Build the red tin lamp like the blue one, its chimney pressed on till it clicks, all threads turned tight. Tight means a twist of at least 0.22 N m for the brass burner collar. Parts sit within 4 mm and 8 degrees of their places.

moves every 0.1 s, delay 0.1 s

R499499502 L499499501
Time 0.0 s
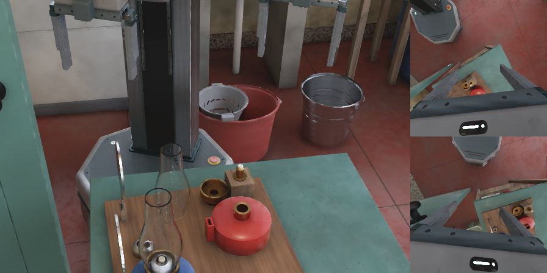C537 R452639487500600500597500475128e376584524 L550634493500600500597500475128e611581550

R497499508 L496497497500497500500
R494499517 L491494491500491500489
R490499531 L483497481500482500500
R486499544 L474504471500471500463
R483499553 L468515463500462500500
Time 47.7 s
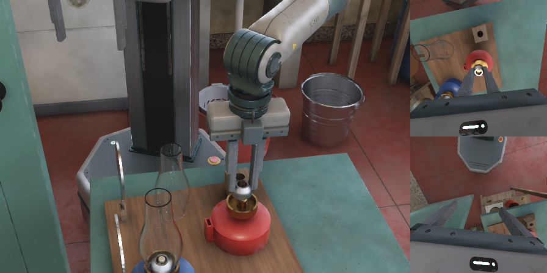C537 R443639516500600500597500475128e361584530 L522665431500600500599500513029e567588503

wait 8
L499498501
hold
hold
L499499501
L499501501
L499502501
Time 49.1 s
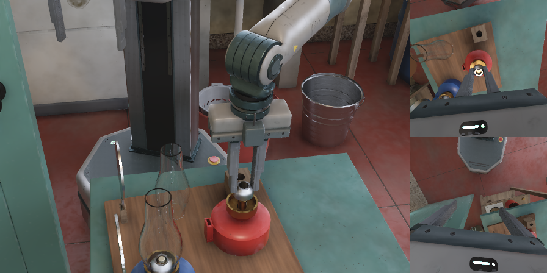C537 R443639516500600500597500475128e361584530 L522665431500600500599500513029e567588503

L499504502
L499505502
L499505502
L499505501
L499505501
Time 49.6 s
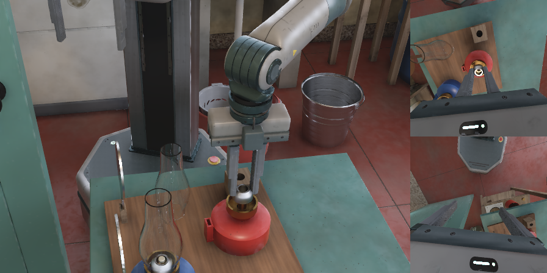C537 R443639516500600500597500475128e361584530 L522667431500600500599500513029e567589503

L499505501
L500505501
L500505502
L500505502e497500499
L499505502e497501499
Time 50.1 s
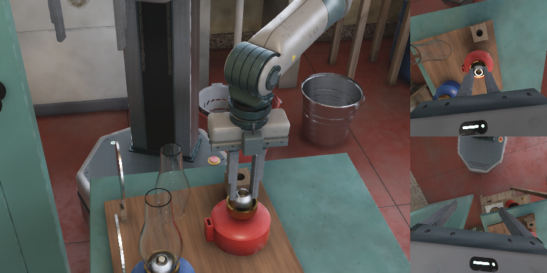C537 R443639516500600500597500475128e361584530 L522670431500600500599500513029e567591503

L499505501
L499505501
L499506501
L499504501
L499502501
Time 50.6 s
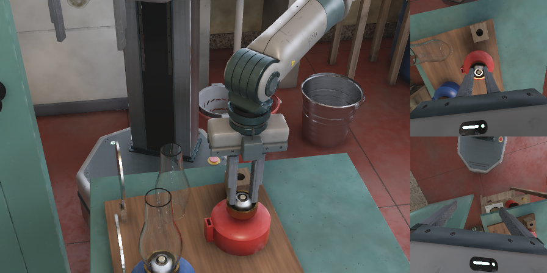C537 R443639516500600500597500475128e361584530 L522673431500600500599500513029e567591503

hold
hold
L500499502499500500513
hold
hold
hold
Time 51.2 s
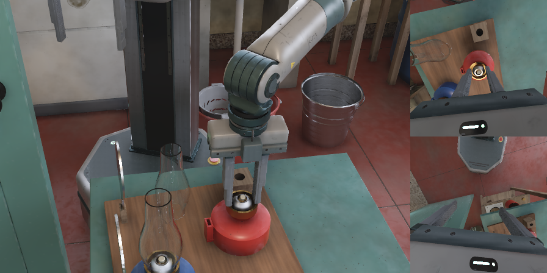C537 R443639516500600500597500475128e361584530 L522674431500600500599500513042e567592503

L499493501
L498483501
L493469504
L483455509
L470449515500500500508e489475498
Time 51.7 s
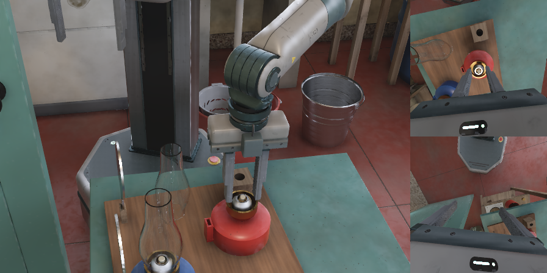C537 R443639515500600500597500475128e361584530 L522670431500600499599500513042e567590503

L457451520e484475496
L447459524501500500512e478475494
L441468527
L443478527
L448488525
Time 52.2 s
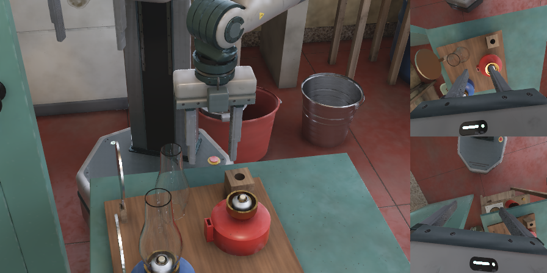C537 R443639516500600500597500475128e361584530 L505652439500600499599500513062e562580503

L459497520500500500500
L471504514
L483507509
L491505505
hold
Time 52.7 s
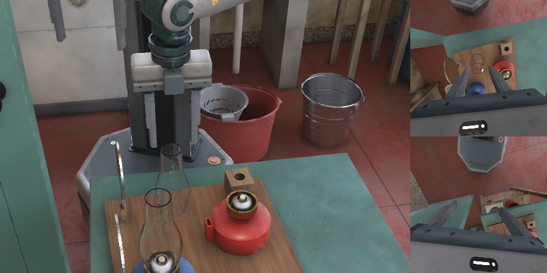C537 R443639516500600500597500475128e361584529 L490651446500600500599500513062e556578500

hold
hold
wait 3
L500509501
L500519501
L499529501e497514496
